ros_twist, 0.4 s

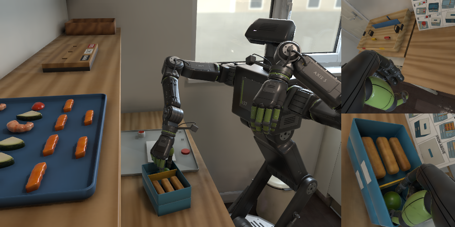R 527 14 73, -5 -4 -100, 82 57 -6, 20, tips 15 22 125, 15 71 126, 6 44 69, -9 41 62, -22 40 55. L 372 335 373, -1 0 -100, -90 -43 1, 18, tips 15 -30 125, 21 -63 125, 5 -63 125, -12 -63 122, -27 -66 109. Base. Camera 939 895 740, -40 -82 -40, -90 44 0

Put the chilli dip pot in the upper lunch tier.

right_twist: {linear: {x: 0.001, y: 0.001, z: 0.054}, angular: {x: 0.00, y: 0.00, z: 0.00}}
right_gripper: {position: 0.022}
right_thumb: {thumb_x: 0.000, thumb_y: -0.007, thumb_z: 0.000}
right_index: {index_x: 0.001, index_y: 0.009, index_z: 0.000}
right_middle: {middle_x: 0.000, middle_y: 0.000, middle_z: 0.000}
right_ring: {ring_x: 0.000, ring_y: 0.000, ring_z: 0.002}
right_little: {little_x: 0.000, little_y: 0.000, little_z: 0.000}
left_twist: {linear: {x: 0.001, y: 0.000, z: 0.000}, angular: {x: 0.00, y: 0.00, z: 0.00}}
left_gripper: {position: 0.018}
left_thumb: {thumb_x: 0.000, thumb_y: 0.000, thumb_z: 0.000}
left_index: {index_x: 0.000, index_y: 0.000, index_z: 0.000}
left_middle: {middle_x: 0.000, middle_y: 0.000, middle_z: 0.000}
left_ring: {ring_x: 0.000, ring_y: 0.000, ring_z: 0.000}
left_little: {little_x: 0.000, little_y: 0.000, little_z: 0.000}
cmd_vel: {linear: {x: 0.000, y: 0.000}, angular: {z: 0.000}}
